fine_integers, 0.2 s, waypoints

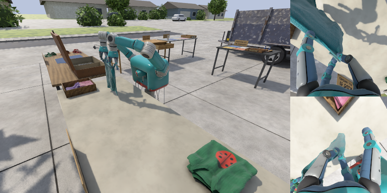R 464 -101 314, 11 2 -99, -99 1 -11, 0, tips 0 -6 125, 76 0 122, 0 4 127, -76 0 121. L 467 115 308, 11 -1 -99, -99 2 -11, 0, tips 0 2 124, 76 0 122, 0 -11 125, -83 0 119. Base. Camera 892 1174 640, -50 -72 -49, -82 58 -1
46424,-10051,31429,-21505,21638,-1016,0,0,-640,12515,7566,0,12169,0,427,12713,-7624,0,12130,46677,11462,30806,-21556,21908,-1301,0,0,198,12396,7645,0,12152,0,-1069,12472,-8293,0,11888,0,0,0

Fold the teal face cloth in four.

46475,-10466,31351,-21550,21709,-1045,0,0,1476,11145,7631,0,12183,0,-2685,10648,-7480,0,12240,46787,12006,30717,-21596,21749,-1105,0,0,-1617,11173,7521,0,12211,0,1654,10662,-8528,0,11705,-22,0,0
